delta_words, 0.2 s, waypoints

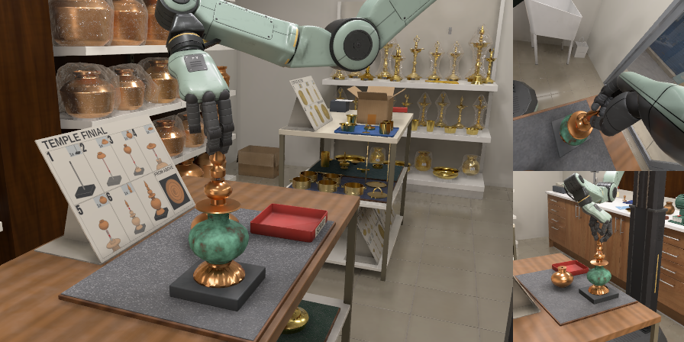R -72 179 851, 7 99 10, 33 7 -94, 9, tips 20 41 147, 30 70 149, 8 68 149, -14 52 67. Camera 476, 0 26 97, 100 -1 0

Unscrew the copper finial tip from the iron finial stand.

R left 1 down 1 near 1 tipaway 2 tipright 1 close 9t500502500i500498500m500499500r500499502
